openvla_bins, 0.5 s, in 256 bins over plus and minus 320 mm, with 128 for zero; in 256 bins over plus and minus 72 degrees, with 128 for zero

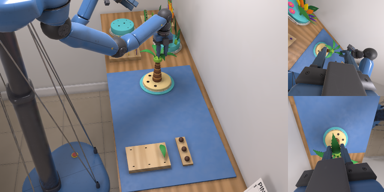R 97 -230 1867, -4 78 63, -95 17 -27, 30. L -59 -499 1898, 79 52 32, 40 -4 -92, 60. Base. Camera 2193, 0 -73 -68

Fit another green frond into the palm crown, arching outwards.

129 126 131 127 126 129 72 128 128 128 128 128 128 162 128 128 128
